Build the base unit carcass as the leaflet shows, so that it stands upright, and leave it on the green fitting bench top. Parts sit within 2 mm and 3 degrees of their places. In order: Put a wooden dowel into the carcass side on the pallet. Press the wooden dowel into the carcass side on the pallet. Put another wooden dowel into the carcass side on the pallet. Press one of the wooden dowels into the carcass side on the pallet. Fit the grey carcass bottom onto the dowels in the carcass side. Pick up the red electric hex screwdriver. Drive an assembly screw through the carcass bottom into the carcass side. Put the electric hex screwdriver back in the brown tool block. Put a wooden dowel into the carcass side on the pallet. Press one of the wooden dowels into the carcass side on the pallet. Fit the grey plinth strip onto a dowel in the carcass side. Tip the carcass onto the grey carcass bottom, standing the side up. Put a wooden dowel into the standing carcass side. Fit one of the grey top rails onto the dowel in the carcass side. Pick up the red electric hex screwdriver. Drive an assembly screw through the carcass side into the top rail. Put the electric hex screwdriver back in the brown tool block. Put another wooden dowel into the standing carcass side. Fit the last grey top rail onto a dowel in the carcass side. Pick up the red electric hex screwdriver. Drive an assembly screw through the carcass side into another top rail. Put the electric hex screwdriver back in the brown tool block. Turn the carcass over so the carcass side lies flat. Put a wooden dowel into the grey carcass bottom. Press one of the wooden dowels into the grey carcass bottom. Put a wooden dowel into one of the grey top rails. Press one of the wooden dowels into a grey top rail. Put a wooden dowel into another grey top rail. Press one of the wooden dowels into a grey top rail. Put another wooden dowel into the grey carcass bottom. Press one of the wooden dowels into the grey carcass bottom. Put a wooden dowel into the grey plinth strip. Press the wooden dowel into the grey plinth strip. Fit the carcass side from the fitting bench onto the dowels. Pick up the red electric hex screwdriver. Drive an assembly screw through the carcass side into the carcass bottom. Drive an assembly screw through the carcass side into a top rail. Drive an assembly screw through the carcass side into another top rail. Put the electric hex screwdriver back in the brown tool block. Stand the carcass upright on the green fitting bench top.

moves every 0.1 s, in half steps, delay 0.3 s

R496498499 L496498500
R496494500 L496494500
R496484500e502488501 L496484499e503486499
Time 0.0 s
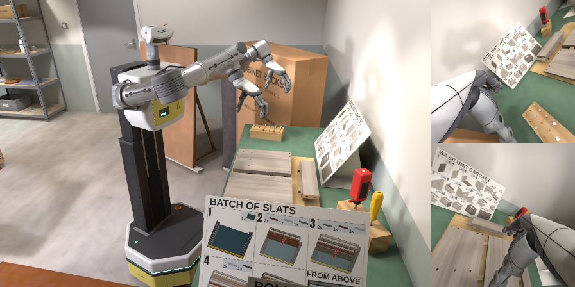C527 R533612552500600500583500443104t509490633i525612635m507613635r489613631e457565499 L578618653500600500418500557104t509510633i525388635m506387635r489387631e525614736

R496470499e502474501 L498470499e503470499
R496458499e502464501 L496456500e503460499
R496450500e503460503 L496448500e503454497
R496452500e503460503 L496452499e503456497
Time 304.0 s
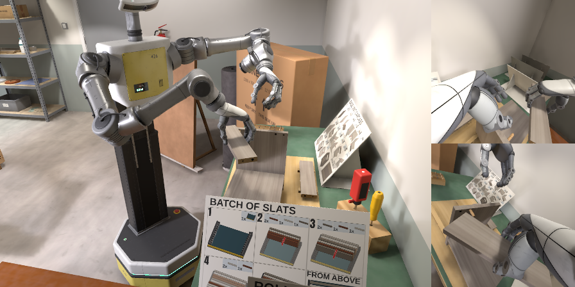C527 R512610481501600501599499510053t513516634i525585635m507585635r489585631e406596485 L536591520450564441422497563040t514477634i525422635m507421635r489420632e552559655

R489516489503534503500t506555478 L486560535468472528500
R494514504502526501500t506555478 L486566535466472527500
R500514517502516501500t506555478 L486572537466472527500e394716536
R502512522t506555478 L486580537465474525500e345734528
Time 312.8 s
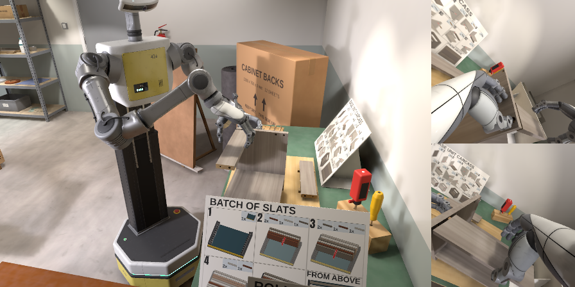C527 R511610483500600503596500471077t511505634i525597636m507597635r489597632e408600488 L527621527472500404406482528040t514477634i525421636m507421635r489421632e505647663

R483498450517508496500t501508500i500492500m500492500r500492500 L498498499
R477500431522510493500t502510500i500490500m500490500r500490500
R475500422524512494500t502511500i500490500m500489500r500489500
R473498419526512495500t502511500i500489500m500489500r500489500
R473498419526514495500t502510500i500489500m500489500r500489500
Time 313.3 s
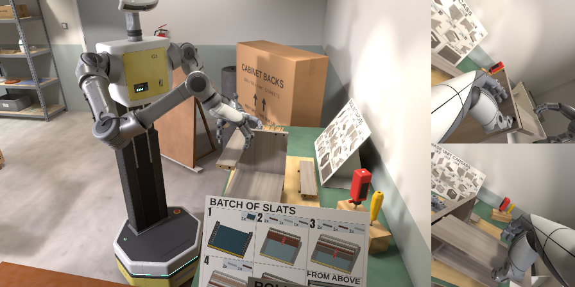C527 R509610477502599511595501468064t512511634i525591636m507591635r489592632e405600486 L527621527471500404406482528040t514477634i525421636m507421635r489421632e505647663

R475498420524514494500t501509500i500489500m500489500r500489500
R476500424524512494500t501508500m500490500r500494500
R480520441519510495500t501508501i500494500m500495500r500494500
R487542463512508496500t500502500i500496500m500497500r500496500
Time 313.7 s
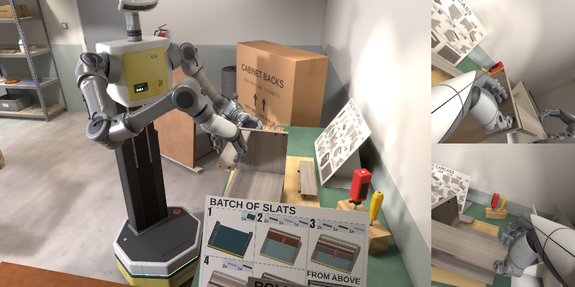C527 R505610459508595530591505459038t514524634i525577636m507577635r489578632e402597484 L527621527471500404406482528040t514477634i525421636m507421635r489421632e505647663

R495538492t500503500i500497500
R501522513500502500500t500505499i500496499m500497500
R504508523t500500501i500499500m500499500 L496498499
R504502523t500501500i500499500 L495498492
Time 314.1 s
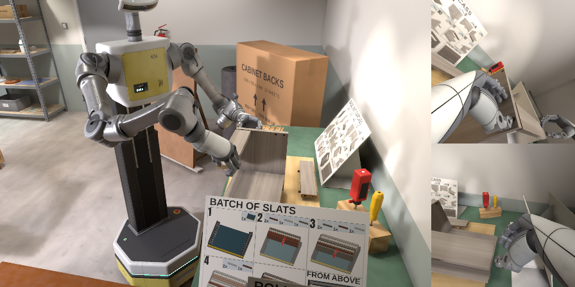C527 R502616448513590542589509455023t515531634i525570636m507570635r489570632e402597484 L527621526471500404406482528040t514477634i525421636m507421635r489421632e505647663

R504500523t500499500i500501500 L492498486
R508500529i501501500 L490498481
R512500537 L487498473t500500501e507500471
R516500543 L484498468
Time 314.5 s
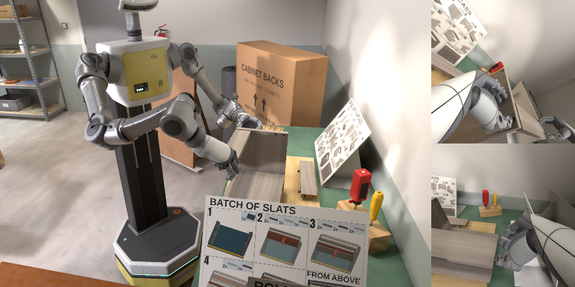C527 R502618451513590541588508453020t516532634i524568635m507568635r489570632e401600484 L527621526472500404406482528039t514477634i525422635m507422635r489421632e505647662

R517502545i502499500 L483498466
R519502546i502500500 L482498463
R519502546t500504499i501497499m500499499
R497498501500500500500t500509498i501494499m500497499 L497498501t500500502
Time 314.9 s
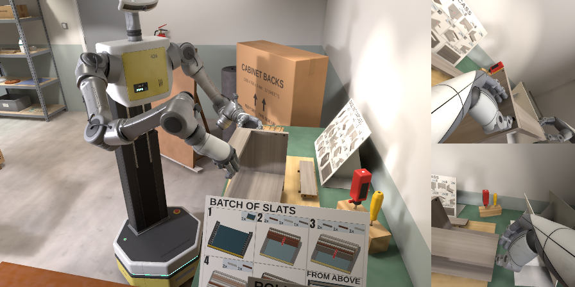C527 R502618452513591539588508453020t516534634i524570635m507569635r489570632e400600485 L527621526471500404406482528039t514477633i525422635m507422635r489421632e506646662

Rt501513496i500491498m500496498 L497498501i500499501m500498501
Rt500511497m500497499 Lm500499501
Rt500506498 Lt500500499
Rt499502500i500498500 Lm500501500
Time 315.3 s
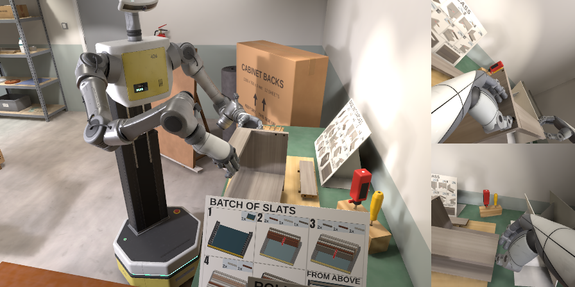C527 R502618451513591538588507453012t517539633i524567634m507567634r489570632e400600484 L528622527471500404406482529040t514477635i525421636m507421635r489421632e506646663

Rt497486504i501506502m500504502r500499500 Lt500499499
Ri501507503
Ri502508502e489476485
Rt499495501i502507502e474456473 Li500501499
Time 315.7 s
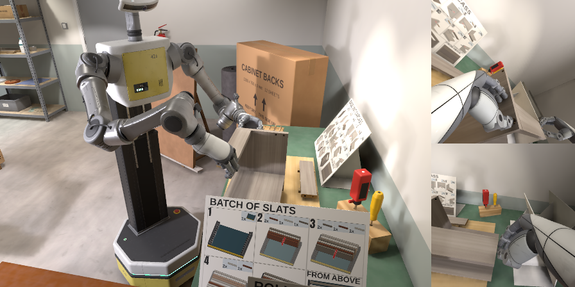C527 R502618452513591539588508453001t518547630i524562634m507565634r489570632e400600484 L528622526471500404406482528040t514477634i525421636m507421636r489421632e506646662

R499496504t499496501i502507502e472450472
Ri502507502e478448474 Lm500500499
Rt499497500e481446478
Ri501506501e487454484 Lm500501500
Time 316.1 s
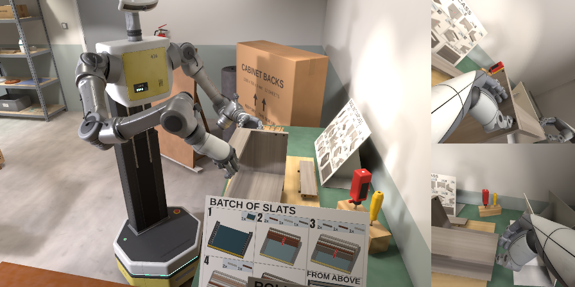C527 R502618452513591539588508453018t516534634i525567635m507568635r489569632e395593480 L528621526471500404406482528040t514477634i525422635m507421635r489421632e506646662

R500498504i501506501
Lt500501500i500499501m500500501
hold
Rt500499501
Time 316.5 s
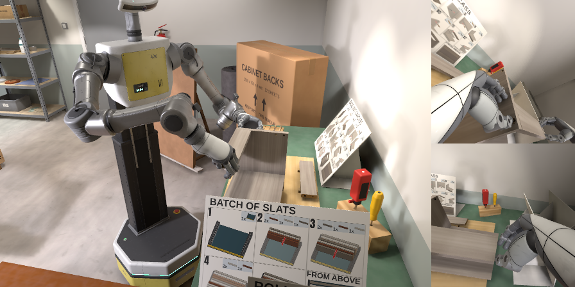C527 R502618452513591539588508453020t516532634i525569636m507568635r489569632e391584476 L528621525471500404406482528039t514477634i525422635m507421635r489421632e506646662

hold
R500488500i501505500 L502498511t500503500i500495500m500496500r500496500
R498466489 L509496533t499506500i500490500m500492500r500493500
R486448480499500502500t500501500i500501500 L521486545505500498500t499509500i500489500m500490500r500490500
R469442481499500504500i499496500e493460491 L534466535517498496500t498511500i500490500m500490500r500489500e583428534
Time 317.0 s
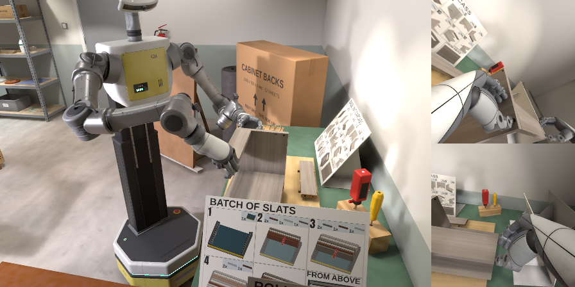C527 R502617452513591539588508453023t515531635i525572636m507568635r489569632e391584476 L528621526471500404406482528041t514478634i525421636m507421635r489421632e506646663

R446450490495502509500i499495500 L544444515527496496500m500493500e625390510
R419462499489506513500 L552430494536496495500e636364480
R401470507485508516500 L552424482542496492500e629350460
R395472511485508516500 L547426479542494492500e603356450
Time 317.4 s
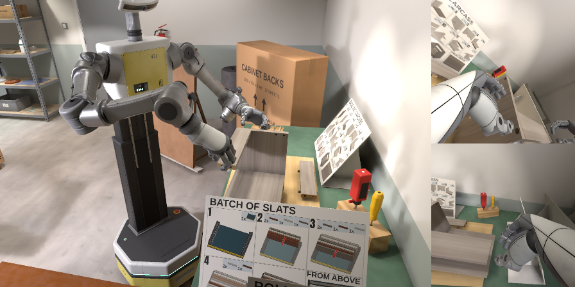C527 R496606448510592537587510452021t515532635i525570636m507568635r489569632e387577474 L535615533473511404405481525065t512489634i525408636m507409635r489408632e521632670

R396472513485508516500 L539436487534494494500e571380455
R398472514486506518500 L528454494526496495500
R402472516486506518500 L516472498516498498500
R407474513487506516500 L507486498
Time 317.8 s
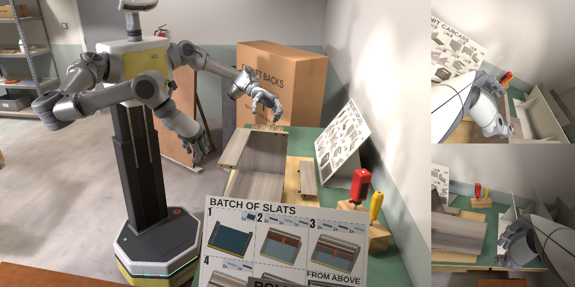C527 R474600449502597525582513445020t515532635i525569636m507568635r489569632e368571471 L546601529478539411403479515067t512491634i525408636m507407635r489407632e543603662

R421478510488506515500
R441484507491504512500 L499498502501500498500
R464490505497502507500
hold
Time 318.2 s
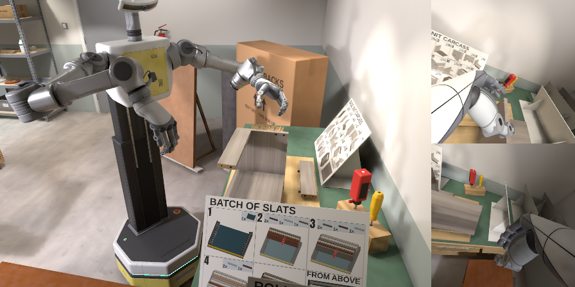C527 R454595451492599515578515439020t515532635i525569636m507568635r489569632e352565472 L549598529479545413403479513067t512491634i525408636m507407635r489407632e546597660

hold
hold
hold
R497498503 L497498503
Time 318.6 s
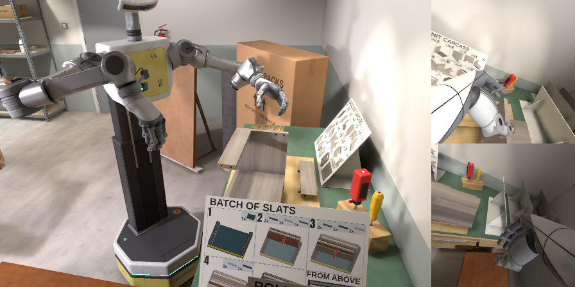C527 R449594451489598514577517438020t515532635i525569636m507568635r489569632e349563472 L549598528479546413403480513067t512491634i525408636m507407635r489407632e546597659

hold
R497498503
R499498504
hold
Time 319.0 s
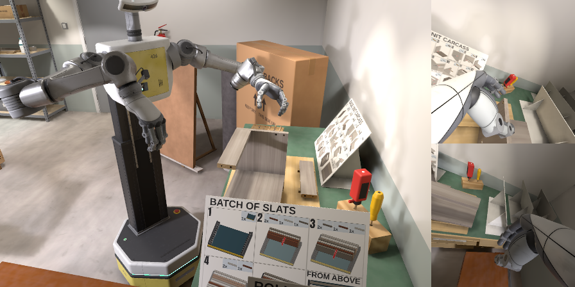C527 R449594451489598514577517438020t515532635i525569636m507568635r489569632e349563472 L549598529479546413403480513067t512491634i525408636m507407635r489407632e546597660

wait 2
B502499500
B508497500
B516494501
B525491501
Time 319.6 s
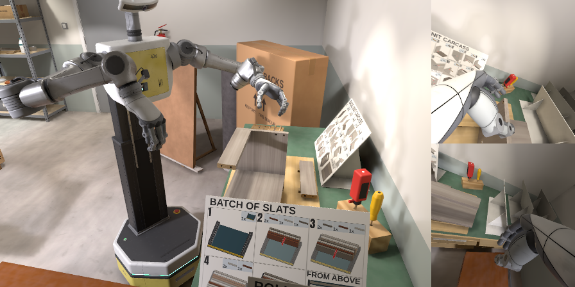C527 R449594452489598514577517438020t515532635i525569636m507568635r489569632e349563472 L549598529479545413403480513067t512491634i525408636m507407635r489407632e546597659

B533488501
R500502496500500500500 B540485501
B544483501
B547483501
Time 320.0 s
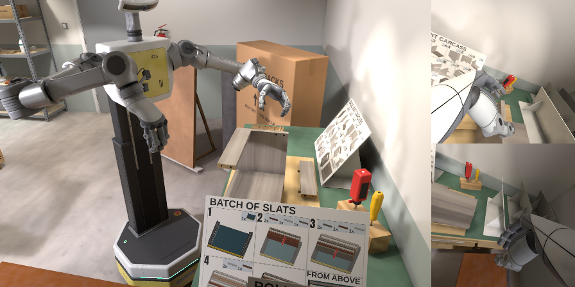C527 R453594444489598513577517438020t515532635i525569636m507568635r489569632e354564462 L552598521479545413403480513067t512491634i525408636m507407635r489407632e550597649

B549482502
B548482502
B546483502
B542485501
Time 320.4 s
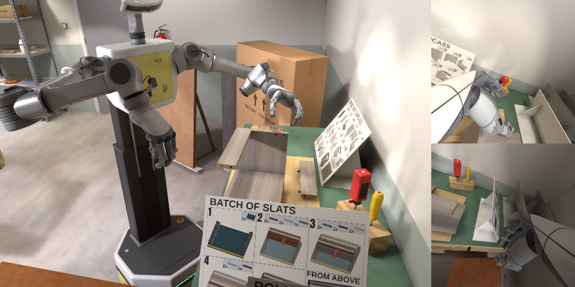C527 R461594423489598513577517439020t515532635i525569636m507568635r489569632e362563441 L560598501480546413403480512067t512491634i525408636m507407635r489407632e557597629

B536487501
B528490501
B520492501
B511496500
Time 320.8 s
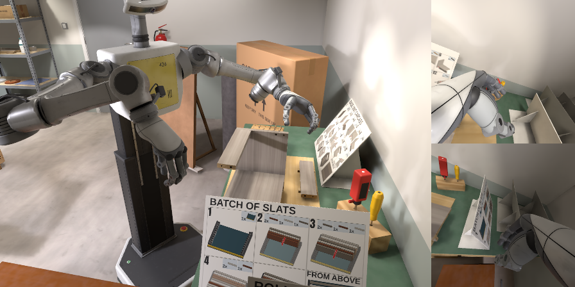C527 R469594404489598514577517439020t515532635i525569636m507568635r489569632e369563422 L568599482480546413403480512067t512491634i525408636m507407635r489407632e564597612

hold
hold
hold
hold
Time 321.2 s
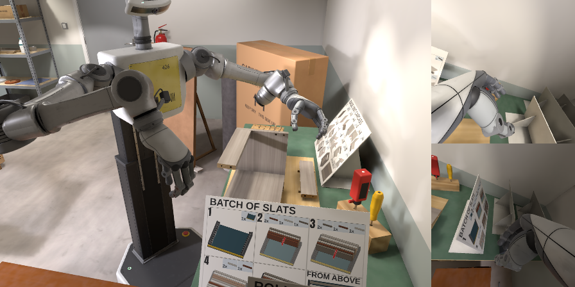C527 R472594397489598514577517439020t515532635i525569636m507568635r489569632e371563417 L571598475480546413403480512067t512491634i525408636m507407635r489407632e566597607

hold
hold
hold
hold
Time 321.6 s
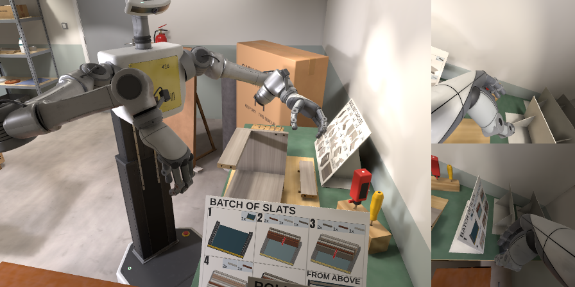C527 R472594397489598513577517439020t515532635i525569636m507568635r489569632e372563417 L571598476480545413403480512067t512491634i525408636m507407635r489407632e566597606

L514502497511498498500
L532510489525496497500
L548514482534494494500
L556516477543494493500
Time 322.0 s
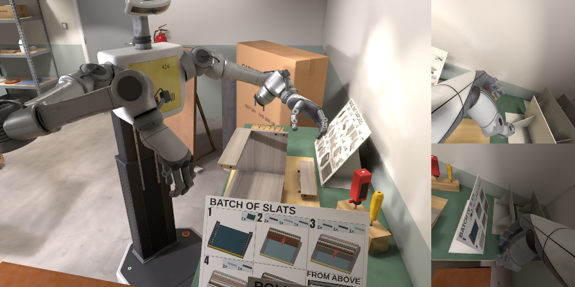C527 R472594397489598513577517439020t515532635i525569636m507568635r489569632e372563417 L571599475480547414403480511067t512491634i525408636m507407635r489407632e567595605

L559516476545494494500
L558516477546492492500
L557518479546492492500
L558518477546492492500e499460403
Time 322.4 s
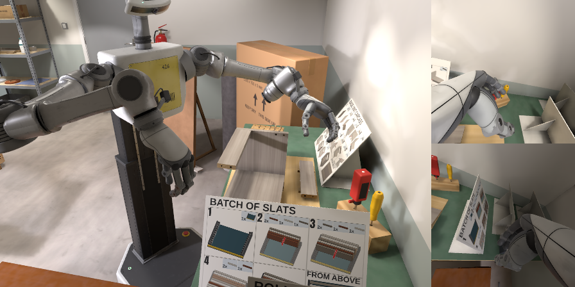C527 R472594397489598513577517439020t515532635i525569636m507568635r489569632e372563417 L583603471485569429402482502067t512491634i525408636m507407635r489407632e571585592

L559520476546492492500e492462398
L560520474546492492500e484468393
L560520474546492492500e474472385
L559522476545492489500
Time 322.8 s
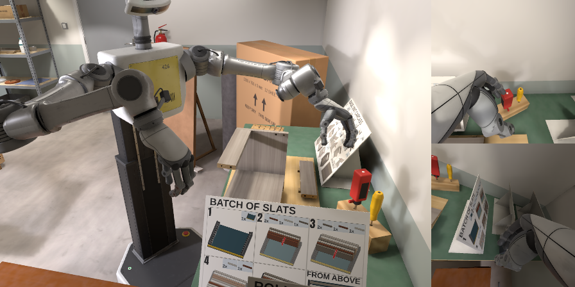C527 R472594397489598513577517439020t515532635i525569636m507568635r489569632e372563417 L597609467492590457401487491067t512491634i525407636m507407635r489407632e571576573

L551534479540494490500
L541546484533494493500
L523544492517496494500
L506536500
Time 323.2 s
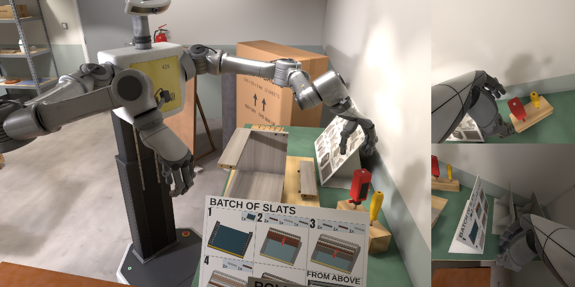C527 R472594397489598513577517439020t515532635i525569636m507568635r489569632e372563417 L610615462498599489401496483067t512491634i525407636m507407635r489407632e565571549

L502522507501500496500
hold
hold
L497500501
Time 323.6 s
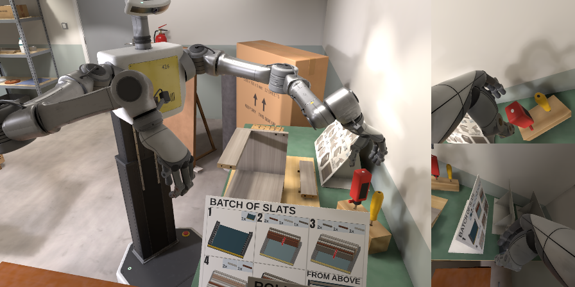C527 R472594397489598513577517439020t515532635i525569636m507568635r489569632e371563417 L615624461500600502402500481067t512491634i525407636m507407635r489407632e561574542

hold
hold
L496518500
L493538497
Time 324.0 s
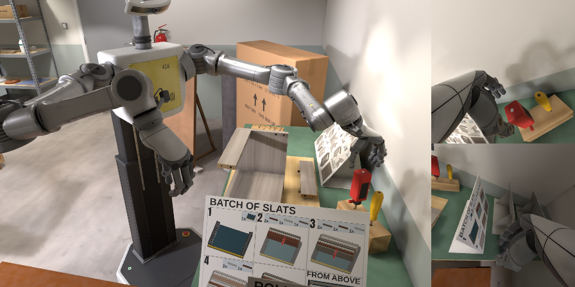C527 R472594397489598513577517439020t515532635i525569636m507568635r489569632e371563417 L615624461501600502402501481067t512491634i525407636m507407635r489407632e560574542

L494548498
L498550499
L499550502e486522486
L499546504
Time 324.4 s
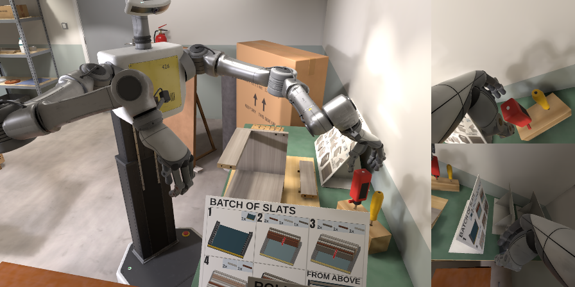C527 R472594397489598513577517439020t515532635i525569636m507568635r489569632e371563417 L614630460501600502402501481067t512491634i525407636m507407635r489407632e559578540

L498538506
L498528506
L499514504
hold
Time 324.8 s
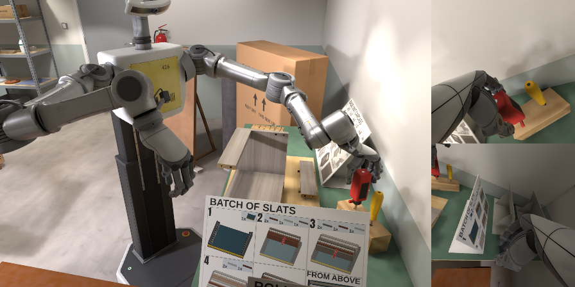C527 R472594397489598513577517439020t515532635i525569636m507568635r489569632e372563417 L614641459501600502402501481067t512491634i525407636m507407635r489407632e557583539

hold
hold
hold
hold
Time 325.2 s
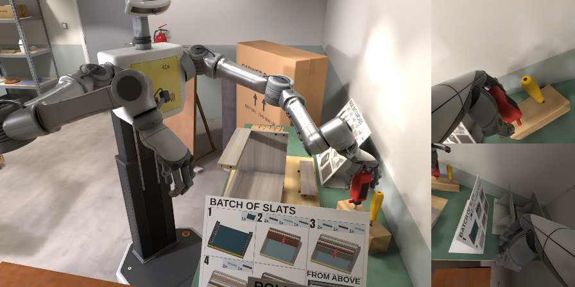C527 R472594397489598513577517439020t515532635i525569636m507568635r489569632e372563417 L614644459501600502402501481067t512491634i525407636m507407635r489407632e557584539

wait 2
L500498506t501495500i500503500m500504500r500503500
Lt501494500i500504500m500505500r500505500
L499498504i500505500m500505500
Lt501496500i500505500m500505500r500505500
Lt501496500i500505500m500505500r500505500
Li500505500m500505500r500505500
